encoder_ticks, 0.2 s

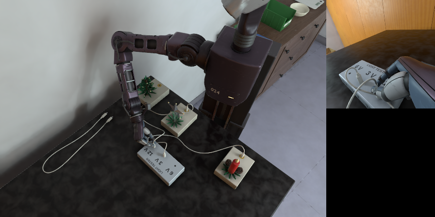R joints 4 81 -58 114 21 13 88, 315 -200 1071, -8 76 -65, 99 12 1, 0, tips 16 34 104, 15 48 105, 6 37 53, -8 36 47, -18 35 43. Torso joints 927. Base. Camera 735 93 2071, -50 -28 -82, -50 87 0
2095,2965,1383,3340,2289,2192,3046,0,16,34,104,15,48,105,6,37,53,-8,36,47,-18,35,43,927,0,0,2048

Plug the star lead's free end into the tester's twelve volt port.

2098,2961,1376,3336,2284,2187,3049,0,14,46,99,16,34,100,6,38,53,-8,35,48,-18,35,43,926,0,0,2048
